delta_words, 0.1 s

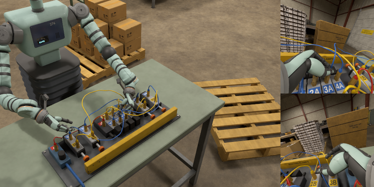R -294 866 833, 79 51 34, 40 -1 -91, 19, tips 13 17 105, 13 61 105, 5 37 63. L -82 930 983, -61 51 -60, -70 1 72, 0, tips 14 -31 105, 14 -41 105, 5 -37 55. Base. Camera 1036, 1 63 78, 100 -2 0

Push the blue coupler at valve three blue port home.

R right 1 down 1 near 1 tipaway 0 open 1t500500500i500500500m500500500 L down 14 away 1 tipaway 1t501477491i504520490m500499498 B500500500
